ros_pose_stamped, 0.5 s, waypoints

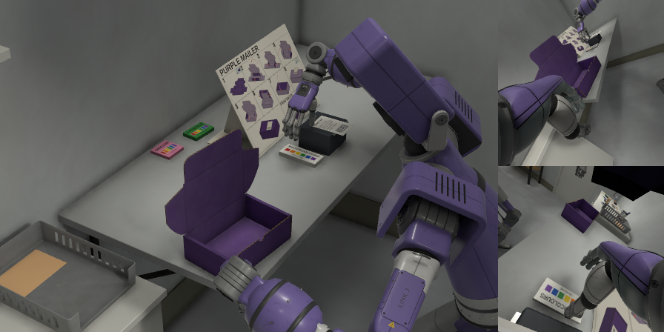R 427 -543 111, 0 1 -100, 39 92 1, 86, tips 15 -4 124, 21 97 126, 4 97 125, -12 98 122. L 435 254 145, 4 -17 -98, -26 95 -17, 30, tips 15 -24 124, 21 -70 125, 4 -70 125, -13 -70 121. Base. Camera 159 1450 1273, 18 -82 -54, -98 -21 0
right_pose: {position: {x: 0.4273, y: -0.5427, z: 0.1106}, orientation: {x: 0.197, y: 0.980, z: 0.004, w: 0.002}}
right_gripper: {position: 0.0860}
right_thumb: {thumb_x: 0.0146, thumb_y: -0.0038, thumb_z: 0.1244}
right_index: {index_x: 0.0206, index_y: 0.0974, index_z: 0.1258}
right_middle: {middle_x: 0.0040, middle_y: 0.0971, middle_z: 0.1251}
right_ring: {ring_x: -0.0124, ring_y: 0.0975, ring_z: 0.1219}
left_pose: {position: {x: 0.4350, y: 0.2537, z: 0.1446}, orientation: {x: -0.132, y: 0.987, z: -0.087, w: 0.008}}
left_gripper: {position: 0.0304}
left_thumb: {thumb_x: 0.0145, thumb_y: -0.0243, thumb_z: 0.1240}
left_index: {index_x: 0.0208, index_y: -0.0697, index_z: 0.1251}
left_middle: {middle_x: 0.0041, middle_y: -0.0697, middle_z: 0.1252}
left_ring: {ring_x: -0.0127, ring_y: -0.0702, ring_z: 0.1215}
base: {forward: 0.0000, left: 0.0000, turn_left: 0.000}

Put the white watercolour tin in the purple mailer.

right_pose: {position: {x: 0.4317, y: -0.5433, z: 0.0175}, orientation: {x: 0.201, y: 0.979, z: 0.008, w: 0.000}}
right_gripper: {position: 0.0859}
right_index: {index_x: 0.0205, index_y: 0.0973, index_z: 0.1258}
right_middle: {middle_x: 0.0041, middle_y: 0.0972, middle_z: 0.1251}
right_ring: {ring_x: -0.0124, ring_y: 0.0977, ring_z: 0.1218}
left_pose: {position: {x: 0.4353, y: 0.2535, z: 0.1444}, orientation: {x: -0.132, y: 0.987, z: -0.087, w: 0.008}}
left_gripper: {position: 0.0306}
left_thumb: {thumb_x: 0.0148, thumb_y: -0.0245, thumb_z: 0.1240}
left_index: {index_x: 0.0207, index_y: -0.0692, index_z: 0.1250}
left_middle: {middle_x: 0.0041, middle_y: -0.0695, middle_z: 0.1252}
left_ring: {ring_x: -0.0126, ring_y: -0.0701, ring_z: 0.1215}
base: {forward: 0.0000, left: 0.0001, turn_left: 0.000}
